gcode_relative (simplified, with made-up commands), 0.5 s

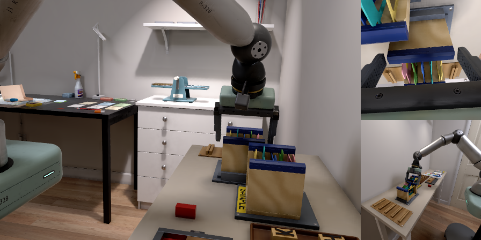R 574 224 111, 0 39 -92, -100 1 0, 106. Base. Camera 571 -494 286, -20 96 -19, 98 21 3

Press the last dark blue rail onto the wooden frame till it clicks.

G91 G1 X-21.9 Y-8.5 Z56.1 A0.0 B0.0 C0.0 S110.0
